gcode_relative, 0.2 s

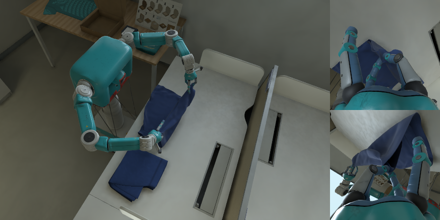R 561 -233 172, 8 74 -67, -99 2 -10, 0, tips 0 4 119, 75 0 122, 0 9 124, -83 0 119. L 609 186 221, 32 -3 -95, 95 9 31, 0, tips 0 3 122, 76 0 122, 0 -11 121, -75 0 122. Base. Camera 776 -820 1392, -18 52 -84, 91 42 7

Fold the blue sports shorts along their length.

T1 G91 G1 X-15.8 Y1.5 Z-1.9 A-0.8 B-3.3 C3.9 S0.0
T2 G91 G1 X-20.2 Y2.7 Z-1.2 A0.4 B0.1 C-1.0 S0.0
